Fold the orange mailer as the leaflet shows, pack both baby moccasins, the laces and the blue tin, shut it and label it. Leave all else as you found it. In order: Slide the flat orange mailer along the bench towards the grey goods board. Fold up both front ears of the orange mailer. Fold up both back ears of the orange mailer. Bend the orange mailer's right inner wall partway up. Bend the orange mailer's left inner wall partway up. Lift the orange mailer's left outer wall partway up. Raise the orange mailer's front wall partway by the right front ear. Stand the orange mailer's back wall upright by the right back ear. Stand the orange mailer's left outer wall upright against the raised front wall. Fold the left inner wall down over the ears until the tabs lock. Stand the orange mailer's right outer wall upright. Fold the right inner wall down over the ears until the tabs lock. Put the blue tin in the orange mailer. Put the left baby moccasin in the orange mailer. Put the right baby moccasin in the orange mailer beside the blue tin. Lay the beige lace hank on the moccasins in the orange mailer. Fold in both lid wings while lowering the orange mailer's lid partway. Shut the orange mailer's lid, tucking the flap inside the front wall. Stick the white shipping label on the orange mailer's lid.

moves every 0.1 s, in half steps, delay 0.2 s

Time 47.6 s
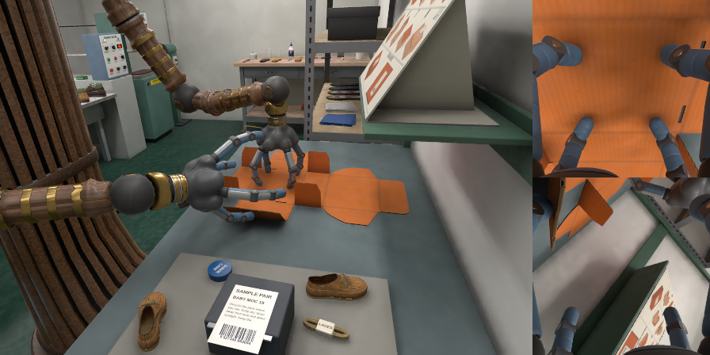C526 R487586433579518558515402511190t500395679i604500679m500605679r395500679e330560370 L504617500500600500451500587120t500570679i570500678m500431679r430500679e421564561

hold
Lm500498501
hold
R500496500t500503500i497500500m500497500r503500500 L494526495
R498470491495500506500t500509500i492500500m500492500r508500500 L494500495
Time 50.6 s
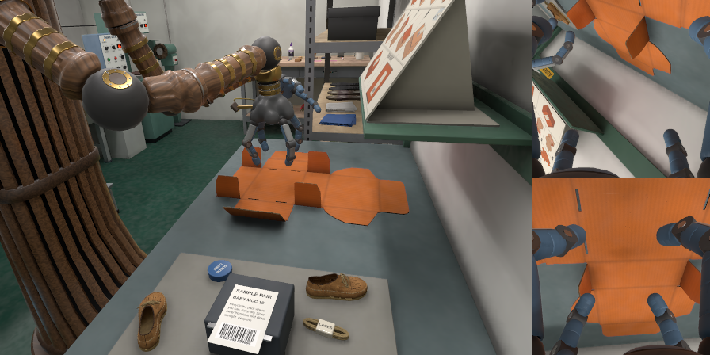C526 R503592482505600503587494549112t500434679i566500679m500566679r434500679e429528398 L520578552535547419480588542190t500605679i605500679m500395679r395500679e399570576

R499596498 L511532549472500486500
R496578495 L509550533477500489500
R496560495 L503560515486500495500
R498544497 L498562501e511492512
R495528496 L496544495
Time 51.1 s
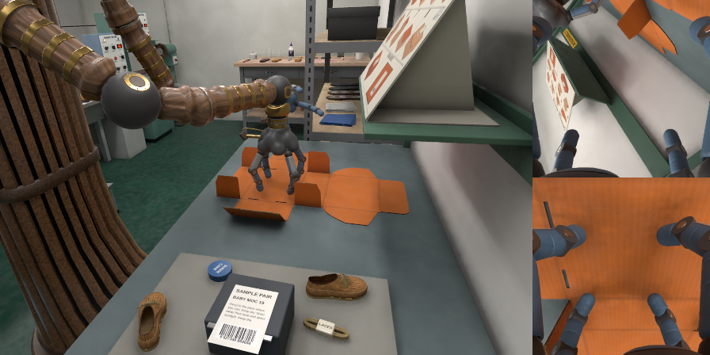C526 R504616485500600500587500550112t500434679i566500679m500566679r434500679e431532412 L524587565537519409493598517190t500605679i605500679m500395679r395500679e403566583

R495528496 L498520497
Rt500499500i500501501
Rr500501501 Lt500502499
Rm500502501r500502501
R495528496 L498498494
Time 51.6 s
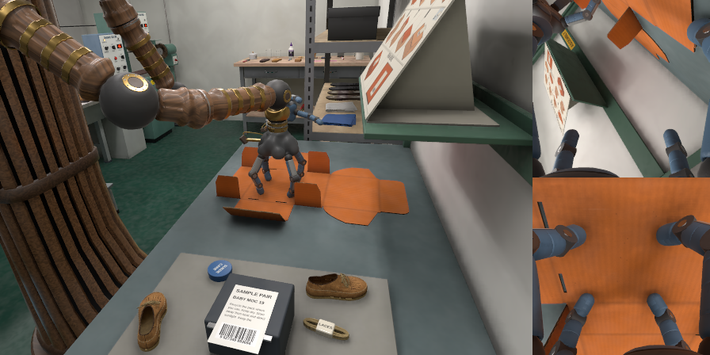C526 R504617485500600500587500550111t500434679i566499678m500565678r434499678e430533413 L523595565538518409492598517188t500603680i605500679m500395679r395500679e404565584

Ri500502502 L496498488t500504499
Rm500503501 L494500482t500503499
Ri500503502r500503502 L493500480t500504499
L494494482
Rm500504501 L495486484t500503499
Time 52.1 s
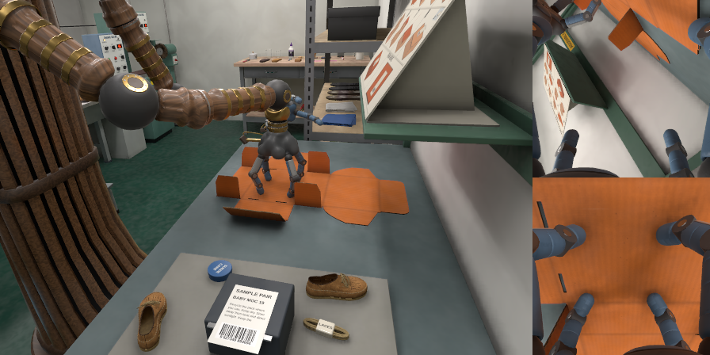C526 R504617485500600500587499550111t500434678i566499678m500565679r434499678e430533413 L523594563538519410493598518189t500604679i605500679m500395679r395500679e403566582

Ri500504502r500504502 L495478484
Rt500500501 L493470480
L493468478t500495502
Rm500504501r500505502 L491474472t500493502
L490476465t500491503
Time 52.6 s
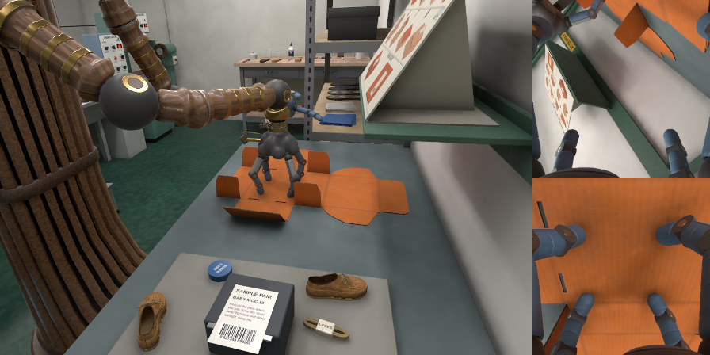C526 R504617485501600500587499550111t500434679i566499678m500565679r434499679e430533412 L522589560539521410494598520196t500611677i605500679m500395679r395500679e401568580

Ri501505502 L489476461t500490503
Rt500499500 L489480458t500490503
Rm501504500 L490484455
Rr500505501 L492486456
Rr500505501 L495490459
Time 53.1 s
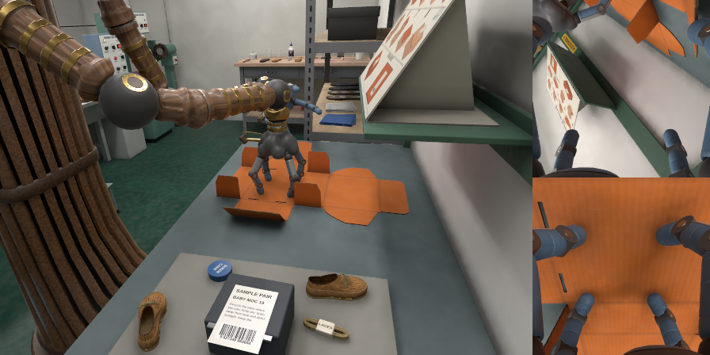C526 R504617485501600500587499550111t500435679i566499679m500566679r434499679e430533412 L520582556539523411494597523186t500600679i605500679m500395679r395500679e398569577

Ri501505502r500505501 L499496486t500507500
L506500525492500499500t500505500
L513514555t500504500
Rm499500501 L517530564t500502500
Rm498499500r498505501 L515548551t500501499
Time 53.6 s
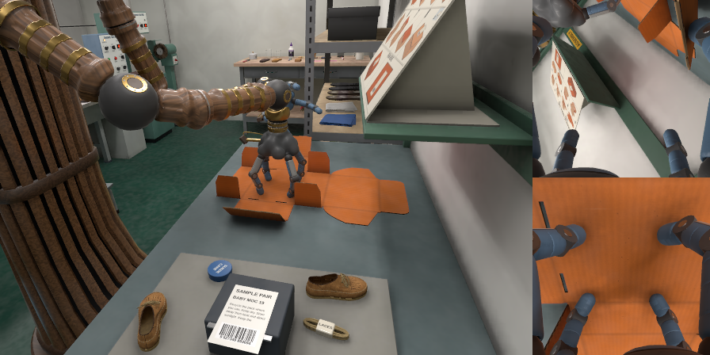C526 R504617485500600501587499550115t500434679i567500679m501568679r435500679e430533412 L521580554538519410493598518190t500604680i605500679m500395679r395500679e398570576

L507566527t500500499
Ri500505501m498499500 L499554498e503496508
Rm499498500r498506502 L493526478t500499500
Rt500499499 L491504467
Rm498497500 L490494463
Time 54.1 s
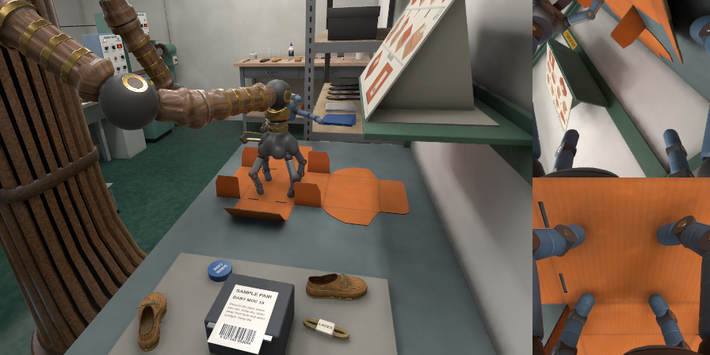C526 R504617485500600501587500550115t500434679i566500679m500568679r434499678e430533412 L523594563538518409493598517191t500605679i605500679m500395679r395500679e403566582

Rt500500499 L492480469
Rt500501500m499497500 L493464478
L493456478
Rm500497500 L492454469
Ri501506502 L490462460
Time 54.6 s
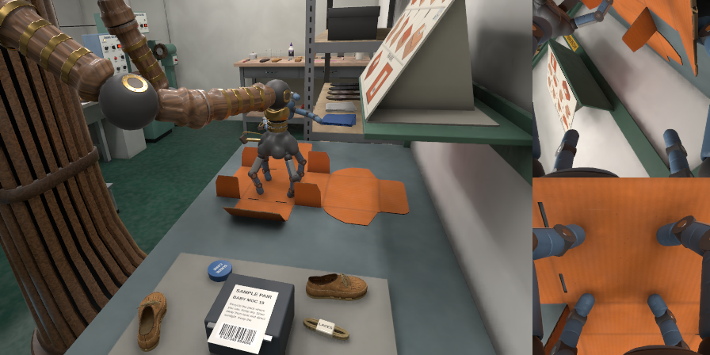C526 R504617485501600500587499550113t500434678i566500679m499567679r434499679e430533412 L520588555538519410493598517190t500605679i605500679m500395679r395500679e399569577

L487470452
L488478449
Rr499507502 L487488448
L486498451
Rm501498500 L488506454
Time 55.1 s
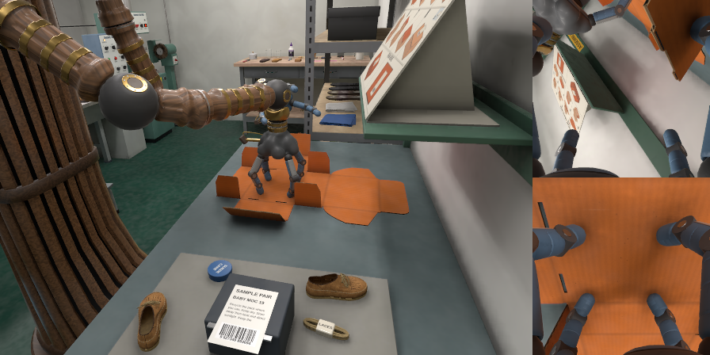C526 R504617485501600500587499550112t500434678i566500679m499566679r434500679e430533412 L518580544538520410493598518191t500605679i605500679m500395679r395500679e394572570

L497504482
Rm501499500 L506498518
Rr498507502 L512502546
L515510558
Rm500501500 L516522555
